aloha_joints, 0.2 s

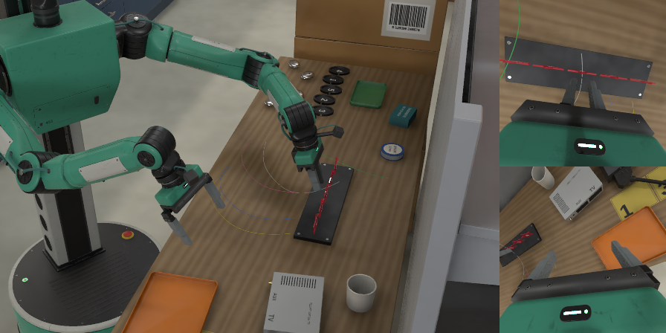R joints 75 -3 -32 52 -140 92 17, 827 6 1048, 34 31 -89, 29 -93 -22, 110. L joints 68 48 -61 78 -122 89 59, 731 439 906, 25 17 -95, 58 -81 0, 24. Torso joints 599. Camera 1825 -596 2005, -66 48 -57, 59 80 0
[1.180, 0.843, -1.064, 1.358, -2.135, 1.549, 1.032, 0.22, 1.303, -0.051, -0.552, 0.902, -2.444, 1.602, 0.301, 1.00, 0.599]

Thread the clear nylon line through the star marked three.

[1.180, 0.843, -1.064, 1.358, -2.135, 1.549, 1.032, 0.22, 1.303, -0.051, -0.552, 0.902, -2.444, 1.602, 0.301, 1.00, 0.599]
